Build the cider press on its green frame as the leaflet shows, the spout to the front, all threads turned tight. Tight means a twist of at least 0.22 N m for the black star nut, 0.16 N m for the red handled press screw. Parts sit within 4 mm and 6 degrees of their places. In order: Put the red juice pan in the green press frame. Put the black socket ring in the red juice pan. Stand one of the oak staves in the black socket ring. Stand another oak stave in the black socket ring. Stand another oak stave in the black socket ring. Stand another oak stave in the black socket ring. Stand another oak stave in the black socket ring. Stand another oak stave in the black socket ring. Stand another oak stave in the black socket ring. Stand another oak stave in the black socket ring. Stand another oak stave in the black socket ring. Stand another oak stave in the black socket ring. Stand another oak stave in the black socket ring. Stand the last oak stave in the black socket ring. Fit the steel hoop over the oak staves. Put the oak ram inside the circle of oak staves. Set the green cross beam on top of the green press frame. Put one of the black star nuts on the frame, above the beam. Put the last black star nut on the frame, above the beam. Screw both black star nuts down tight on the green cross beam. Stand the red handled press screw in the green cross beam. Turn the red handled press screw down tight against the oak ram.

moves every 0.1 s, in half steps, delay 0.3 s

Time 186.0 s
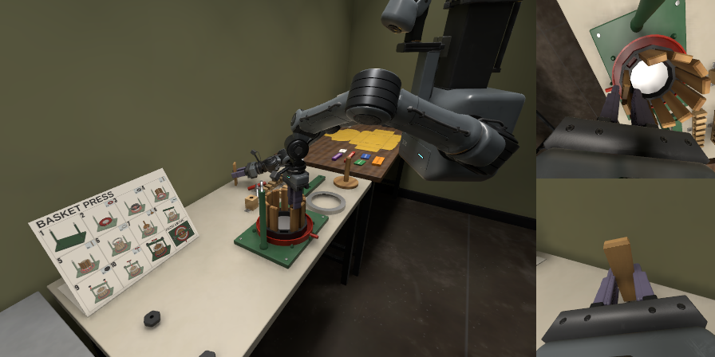C526 R447650579404526505506500600028e573581584 L519626458499600500455500589023e552524399

R547452414507470484500 L497456505505464495500
R547452414507470484500 L495454507505466495500e509484496
R546450417507470486500 L494452509505466495500
R548452416505468487500e515448511 L496454509505464493500
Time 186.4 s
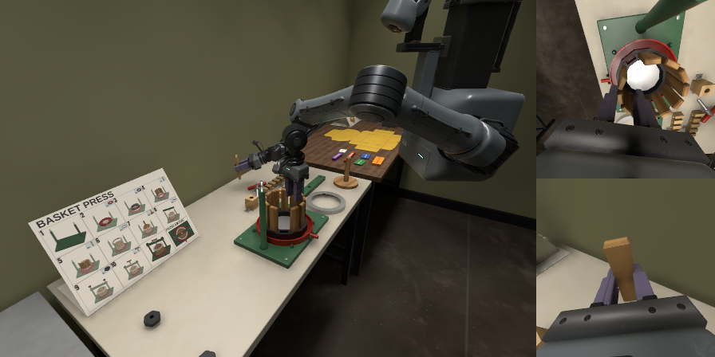C526 R454635566406534493491496599028e578568594 L518617459501600504435498576029e553522396

R550452416505468487500 L495456507505464493500
R550452416505468487500 L493454508505466493500
R548450418505468487500 L495454507503466493500
R548450418506468489500 L496456509503466493500e509478506
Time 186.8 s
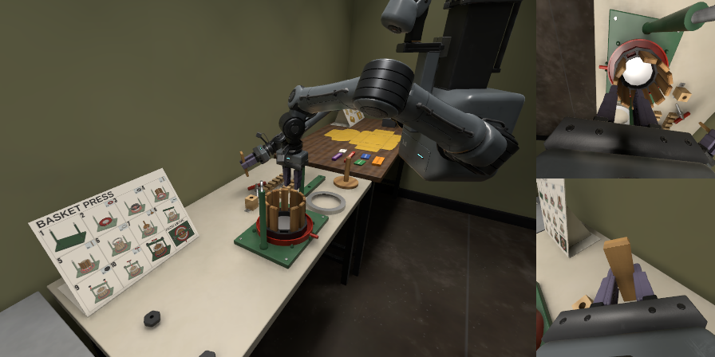C526 R465624548414544474468493595028e583556599 L517606461504600508417499556029e555519395

R550450418504468489500 L496456509502466491500e514472509
R550450416502468489500 L494456509502464491500e512478510
R550450418502468489500 L494458509502464491500e510480510
R550448418502468491500 L494458511502466491500e511478514
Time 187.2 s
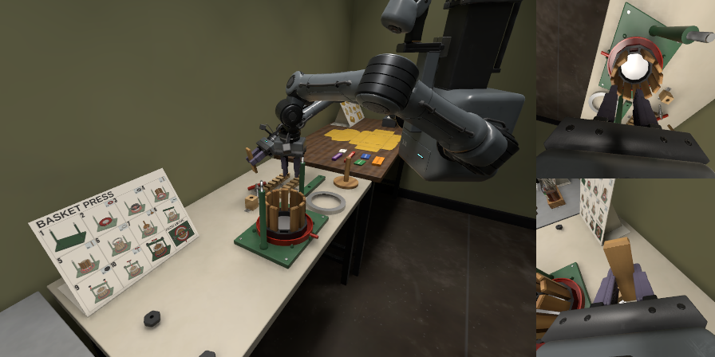C526 R476612530427553457446493584028e585547600 L516596463506599512405502532029e557516395

R548448420502468491500 L492460512502466491500e509482514
R547452423501468494500 L490464512502466489500e508486517
R544454429499470494500 L489464515502466489500e509484521
R535466445501478494500 L487466517502466489500e505488523
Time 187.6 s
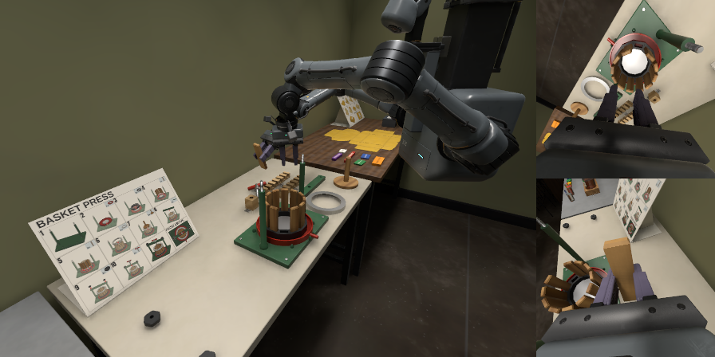C526 R487601511443558442427496568028e584539597 L515587465509598516400508505029e559511397

R525474462499484496500 L486470519502466489500e503490526
R512486481 L484472522502466489500e504492528
L483474524502466489500e500496531
R500500500 L481478527502466489500e495502536
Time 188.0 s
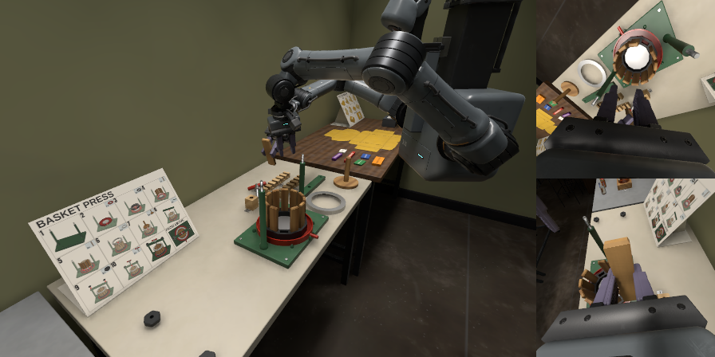C526 R496592497459561432414500552028e581533593 L512579468512597520403516479029e561508402

L479484527502466489500e494504538
L476488530501466487500e497506546
L473488534499466488500e496510556
L471492537499468488500e493518565
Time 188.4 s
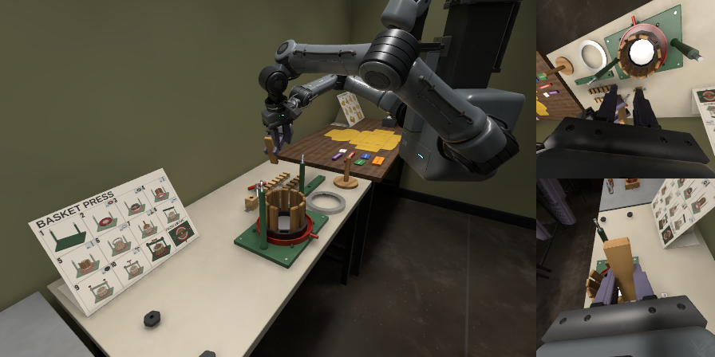C526 R498590494462561431413500549028e581532592 L508573473514596525414524455029e561507409

L471494537501468487500e495520562
L471496535499466486500e498522560
L472494533499468488500e499524562
L476494530500474490500e497528552
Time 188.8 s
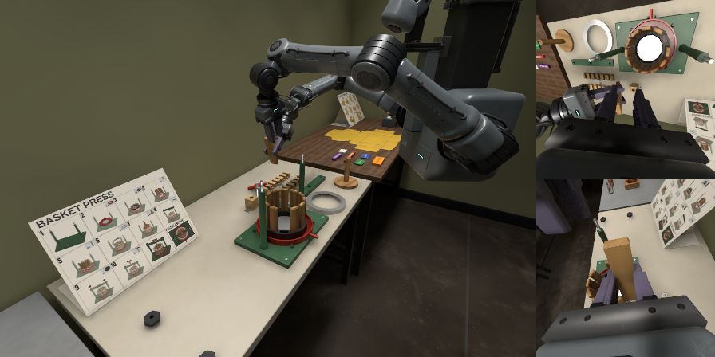C526 R498590494462561431413500549028e581532592 L503570481516594529431532435029e560510421

L481496525500480492500e499522535
L490498512501490496500
L497500503
L500500500500498500500
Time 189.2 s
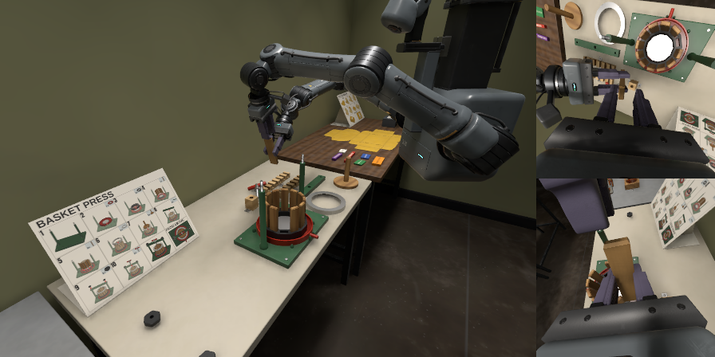C526 R498590494462561431413500549028e581533592 L497569488518593533451537421029e560515434

R500500500 L500500500
L500502502
L504518507
L507538515500500498500
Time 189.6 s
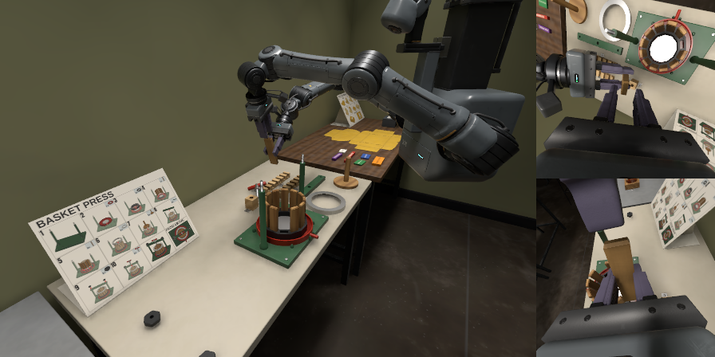C526 R498590494462561431413500549028e581533592 L495569489519592534456538419029e559517436

L510544518
L510540516
L504524509
hold
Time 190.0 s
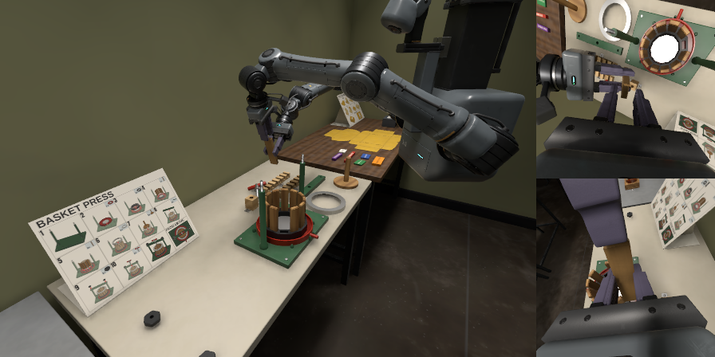C526 R498590494462561431413500549028e581533592 L496573491519592534457539419029e558518436

L500500500
L500500500500500500470
hold
hold
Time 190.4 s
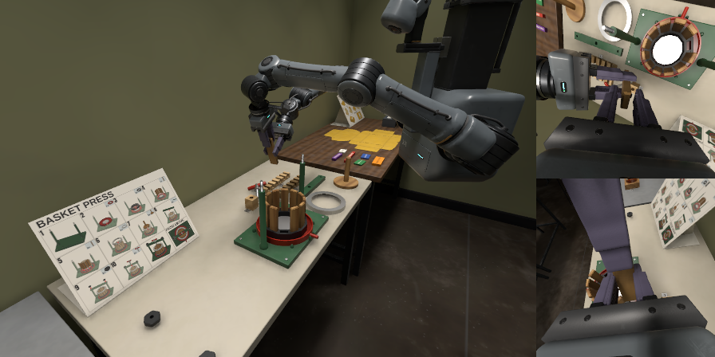C526 R498590494462561431413500549028e581533592 L497579493519592534457539419029e557521436

hold
hold
hold
R500500500500498500517
hold
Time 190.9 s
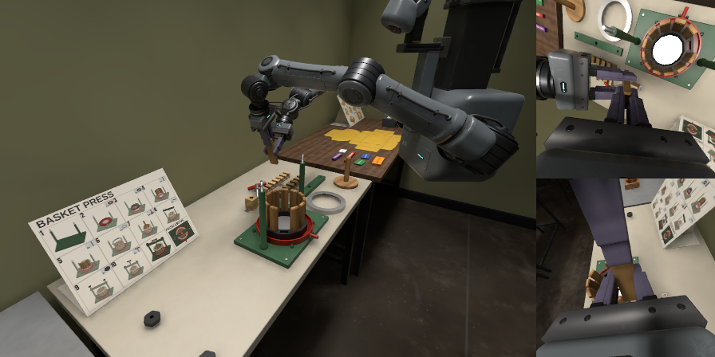C526 R498590494462561431413500549028e581533592 L497579493519592534457539419011e557521436

hold
hold
hold
L500498500
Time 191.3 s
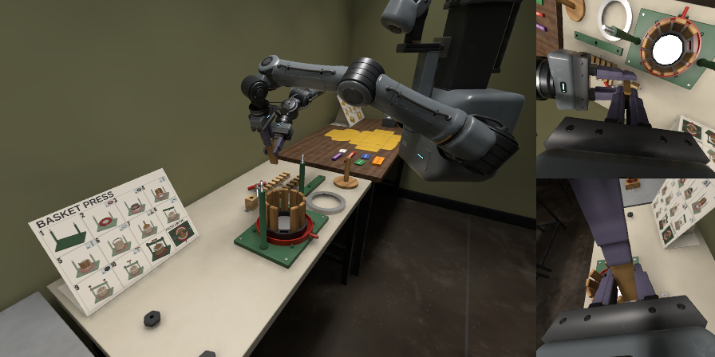C526 R498590494462561430412500548038e581533592 L497579493519592534457539419010e557521436

R503500503502502500494
R517496523503502497500
R534496544507504492500 L501504496498500500500
R551526555513508483500 L508520478494494501500e494488462
R560558553517512474500 L516536458488488503500e487486429
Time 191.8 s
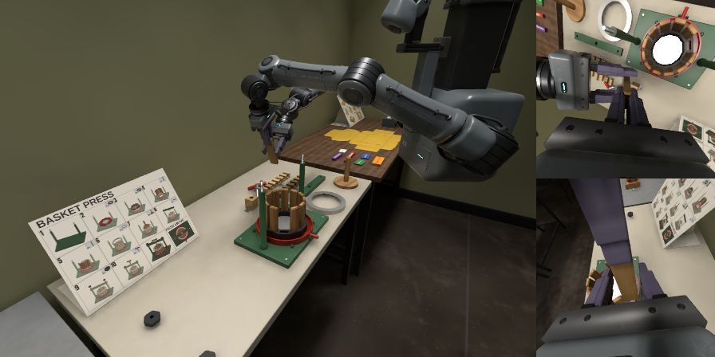C526 R498590494462561431413500548045e581533592 L497578493519592533457539419010e557521436

R564574550520514471500 L521550436482484504500e483494412
R564574552520516471500 L525558425480480504500e488496406
R565574554523518473500e511492504 L526562423480478504500e495496411
R565574554523518475500e507496503 L529566424478478505500
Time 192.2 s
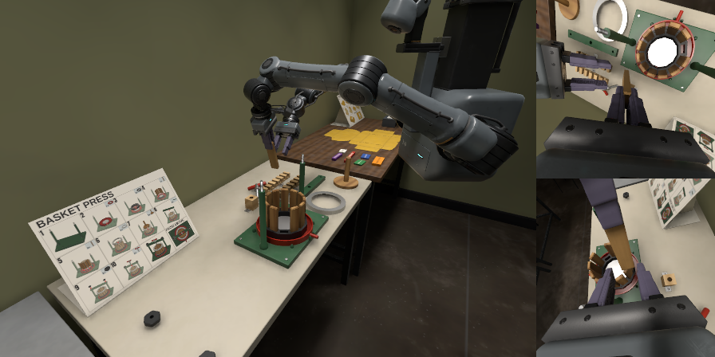C526 R508596505466571439416506554039e588531598 L499583489517594530460534415010e555519428

R565572554523518475500e502514508 L525570427479478507500
R565574556525518474500e498520509 L522574432479478507500
R565572556526518476500e494512499 L520580441481478506500
R565572556526520478500e492516500 L518584449481480508500
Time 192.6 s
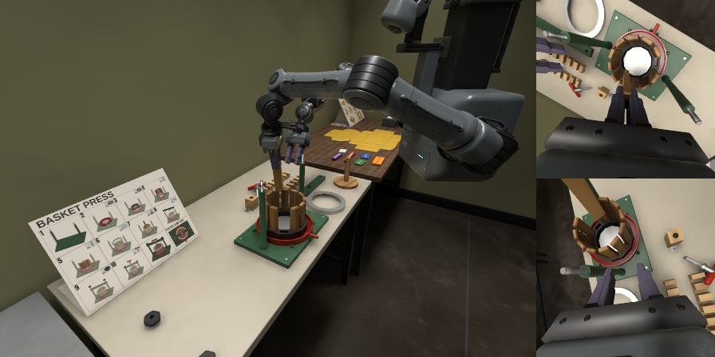C526 R522612517475586455426513566039e591531599 L505597472509598517474519405010e554519409

R565570556526520480500e487526499 L511576465487484507500
R565570554526520480500e485528499 L506562480493490504500e485538489
R565568554527520482500e483536497 L502536491
R560568551525520482500e480536494
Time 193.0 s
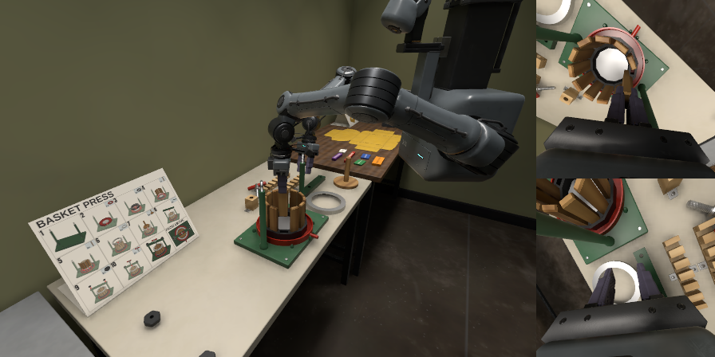C526 R537628529486596475439512578039e590535601 L509614459502600503489503401010e552525400

R542568536518514488500
R521564520511506494500
R508540507e489528498
Re498516502
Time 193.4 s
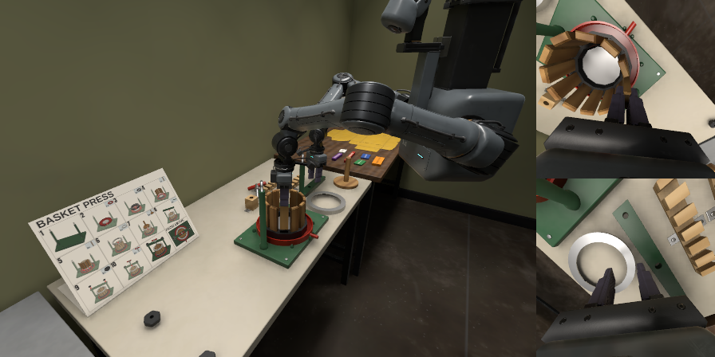C526 R551643541498600495453503588039e587542601 L510623456500600500493500400010e550530398

hold
L500500500
L500502498
R500500500500502500500 L500514498
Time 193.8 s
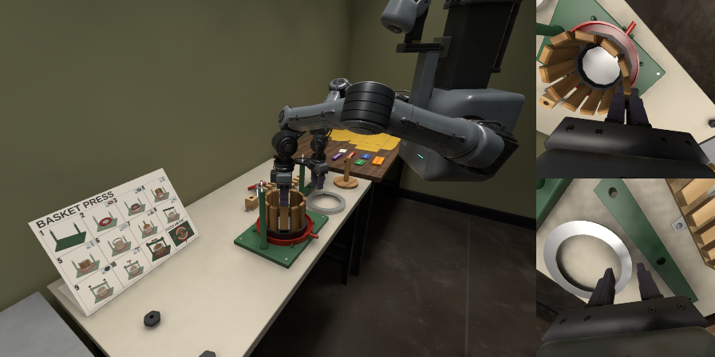C526 R554652543501600500455500589039e585548600 L510623456500600500493500400010e550530398

L500526500
L502530500500500502500
L500528500
L500532500
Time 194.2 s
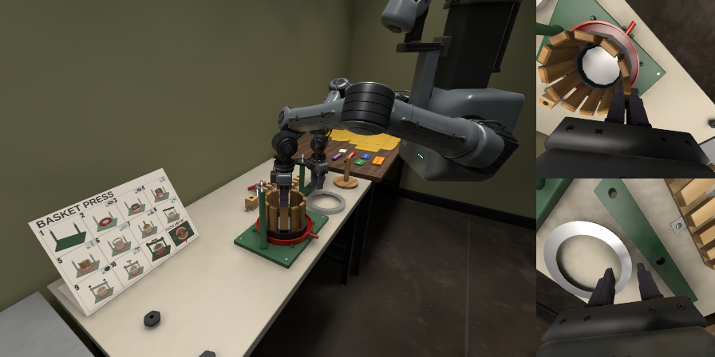C526 R554652543501600500456500590039e585548600 L510624456500600500493500400010e550530398

L500532500
L500520500
hold
hold
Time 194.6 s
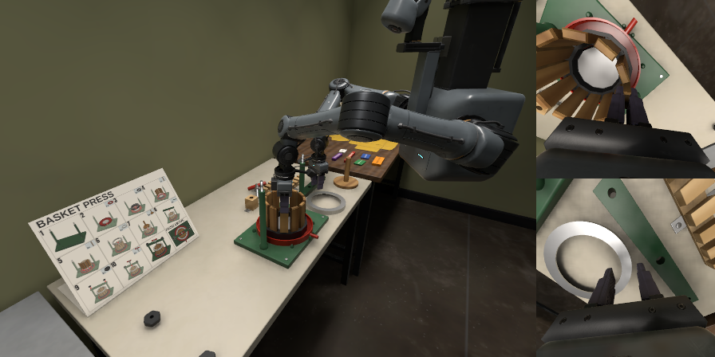C526 R554652543501600500456500590039e585548600 L510631456500600500493500400010e548534398

R500518500
R500534500e493526497
R500542500e496538501
R500542500e496534501
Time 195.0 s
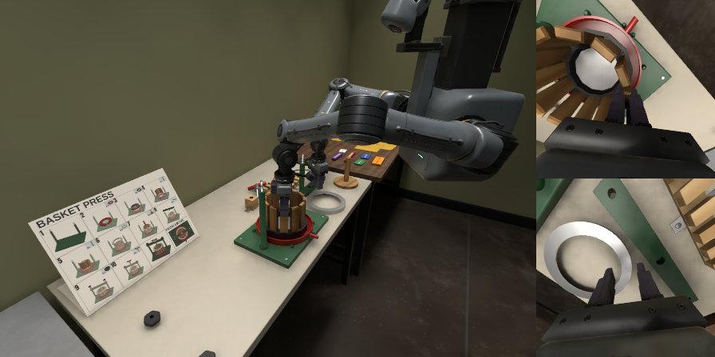C526 R554652543501600500456500590039e585548600 L510633456500600500493500400010e548536398

R498542500
R498536498500500502500
R500522500
hold
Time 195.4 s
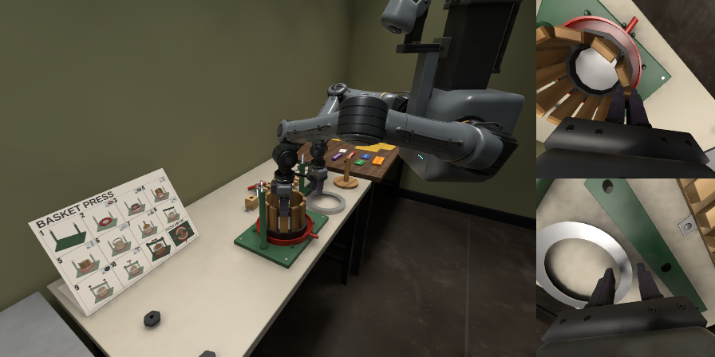C526 R554660543501600500456500590039e583554599 L510633456500600500493500400010e548536398

hold
R500500500498500500460 L500504500500500500513
hold
R500500500500500500500
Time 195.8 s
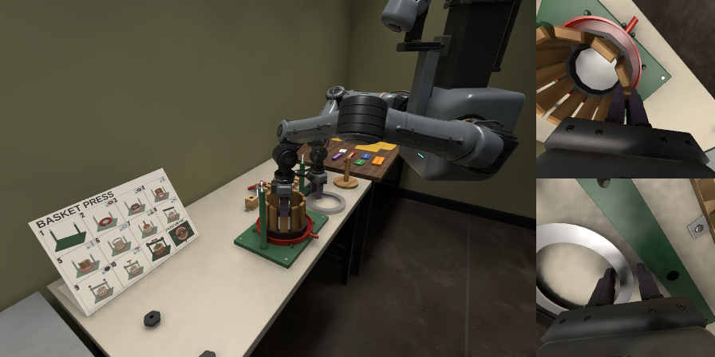C526 R553666543500600500456500590039e582557599 L510633456500600500493500400010e548536398

hold
hold
hold
R502494500 L500494500
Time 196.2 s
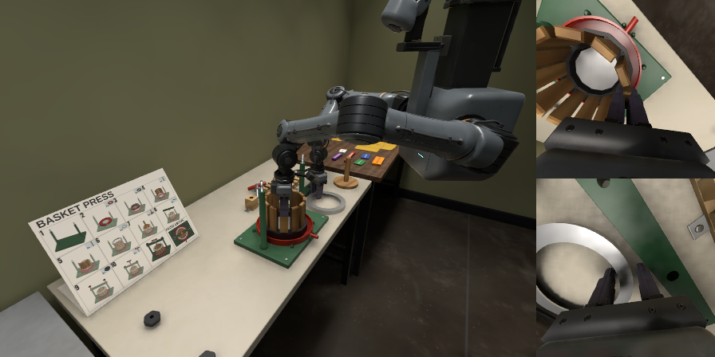C526 R553666543500600500456500590035e583557599 L510633456500600500493500400010e548536398

R502468498 L500468500
R499438494500502500500 L500442498
R501416484500506500500 L495426485e517458486
R502406473498508498500e503452497 L492422465e524452477
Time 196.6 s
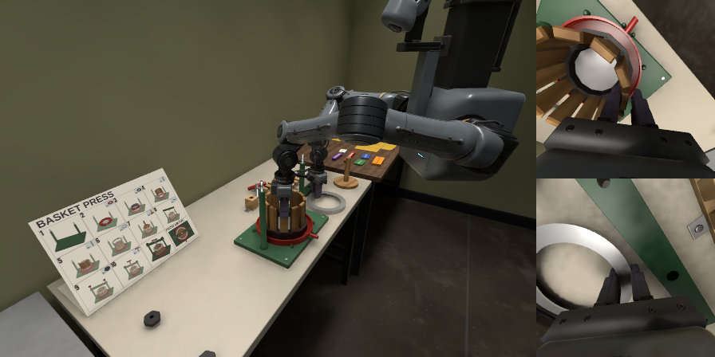C526 R554665543500600500456500590022e583557599 L510633456500600500493500400023e548536398

R505402466498510498500e500448492 L489434441e526460460
R505400466500510498500e496436482 L487452421
R505402466500510498500e497430478 L485464411
R505404466500510498500e503420477 L485466411
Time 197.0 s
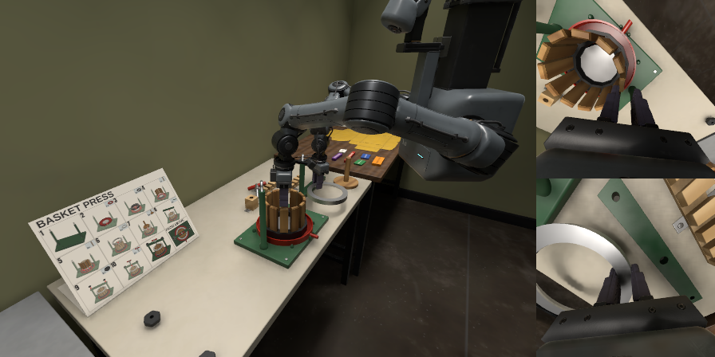C526 R554649540499600500459500591022e584549599 L509618452499600500493500400023e552527395

R505404466500510498500e509420476 L488472425
R505402466498510500500e519416473 L490480443
R505402466498510500500e523420473 L493490469
R503402467500512498500e521430473 L498496490
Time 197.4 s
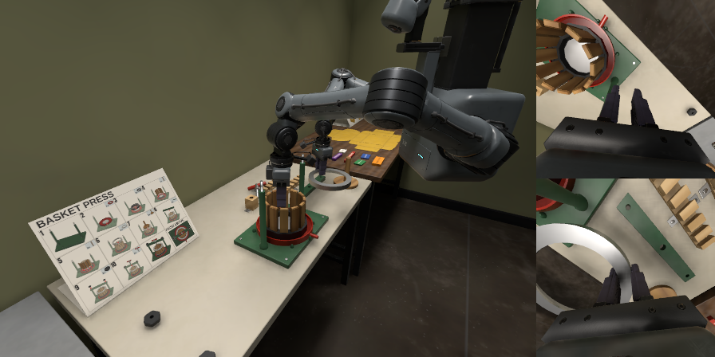C526 R555627533500600500466499594022e584534595 L506609434500600500493500400023e557522382

R503402465500512498500e526430468
R498406460498512498500e525432462
R480426445498512498500
R459448431498512500500
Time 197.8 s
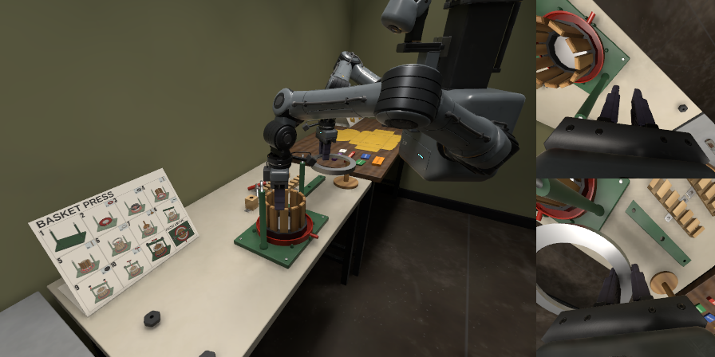C526 R556609526499600500473499596022e588517589 L505606426500600501493500400023e560521378

R443472424498510500500e450490429
R436490422498510500500
R431508427498510500500
R429520435498510500500
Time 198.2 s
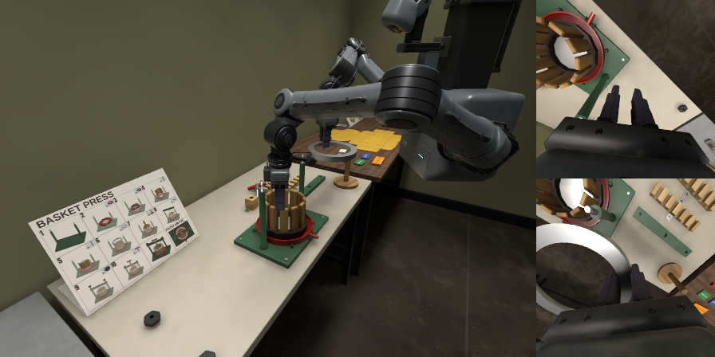C526 R552590514500600501484499599022e588505578 L505606426500600500493500400023e560521378

R429544456498512500500
R429564476498512502500
R433576492498510502500
R436580497498510500500
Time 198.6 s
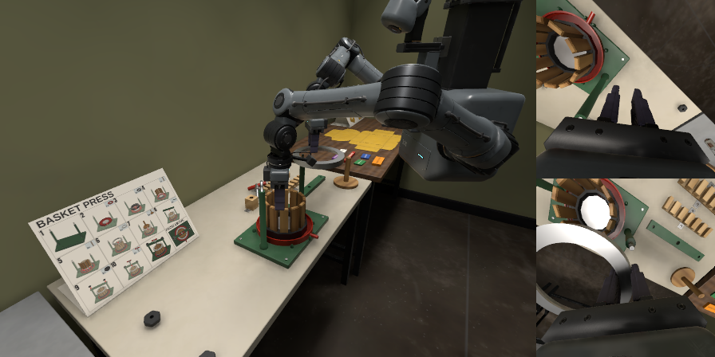C526 R537591498501600501492499600022e576506560 L505606426500600500493500400023e560521378

R436582499498510500500e464550475
R439582501498510502500e468548474
R453574502498506502500e473546481
R472562502498504502500e481540490
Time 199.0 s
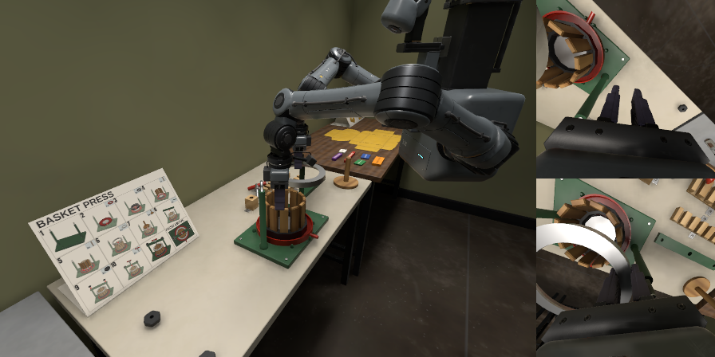C526 R523606494501600501501499600022e566516551 L505606426500600500493500400023e560521378

R486534503
R494510501
hold
hold
